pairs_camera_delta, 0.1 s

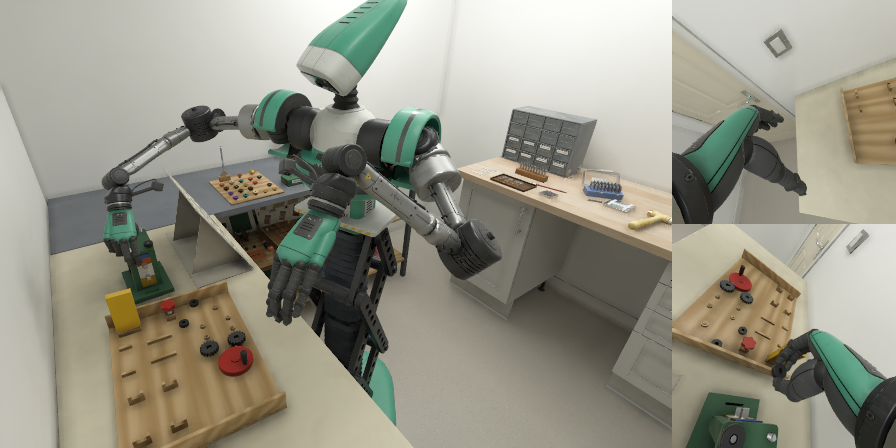R -549 95 1045, -2 88 48, 35 46 -82, 16, tips 14 29 124, 24 62 125, 6 59 125, -10 43 56, -22 42 51. L -62 109 622, -1 87 48, 55 -40 73, 96, tips 15 12 123, 21 -106 124, 4 -106 125, -13 -107 122, -28 -104 102. Base. Camera 1631, 2 -88 -48

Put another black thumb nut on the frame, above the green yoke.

R: position x=-32 y=-32 z=+27 rotation rx=+0.2 ry=-8.0 rz=-4.4 grip=-15 thumb thumb_x=+4 thumb_y=+26 thumb_z=-9 index index_x=-2 index_y=-14 index_z=-5 middle middle_x=-1 middle_y=-12 middle_z=-6 ring ring_x=+0 ring_y=+0 ring_z=+0 little little_x=+0 little_y=+0 little_z=+0 | L: position x=+0 y=+0 z=+0 | base forward=+0 left=+0 turn_left=+0.0
